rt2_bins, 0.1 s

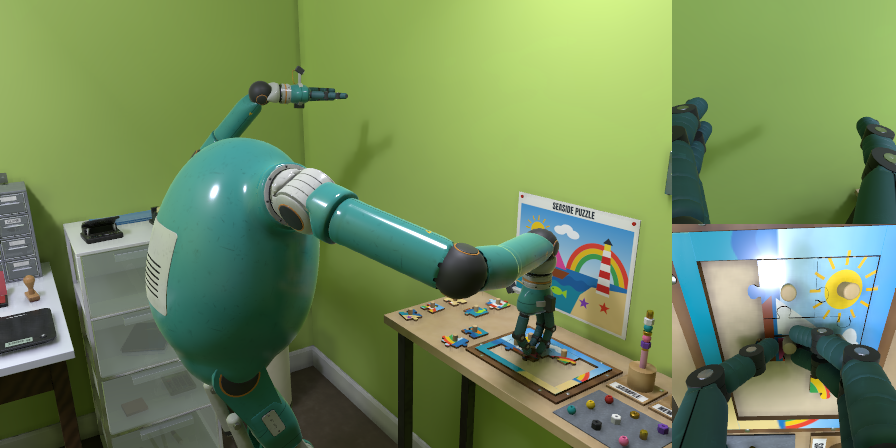R 464 -446 27, 0 0 -100, 100 2 0, 9, tips 0 -13 145, 12 13 147, -12 13 147. L 451 348 533, 96 -27 -7, -27 -96 2, 126, tips 0 75 145, 12 -74 147, -12 -74 147. Base. Camera -451 -1201 650, 48 83 -28, 86 -50 -3

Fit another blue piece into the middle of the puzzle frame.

0 128 128 128 128 128 128 222 128 127 128 128 129 128 128 129 128 128 128 128 128 128 128 0 128 128 128 128 128 128 128 128 128 128 128 128
